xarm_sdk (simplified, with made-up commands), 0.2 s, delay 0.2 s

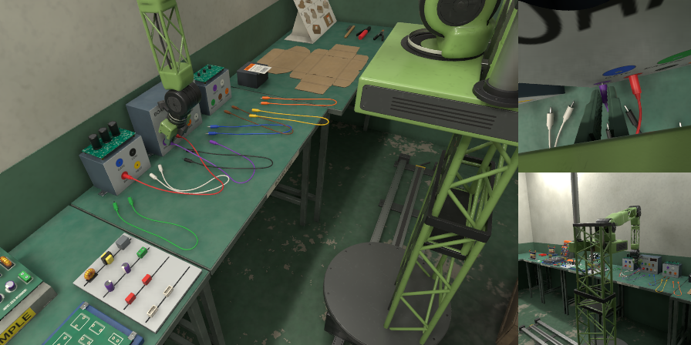R 859 132 51, 49 0 -87, 0 -100 0, 11. Base. Camera 37 871 790, 39 -65 -65, -88 -47 -5
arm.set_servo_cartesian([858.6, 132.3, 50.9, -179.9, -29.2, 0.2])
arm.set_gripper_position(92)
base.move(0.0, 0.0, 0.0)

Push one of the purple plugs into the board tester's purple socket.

arm.set_servo_cartesian([868.6, 132.2, 50.8, -179.9, -30.1, 0.1])
arm.set_gripper_position(0)
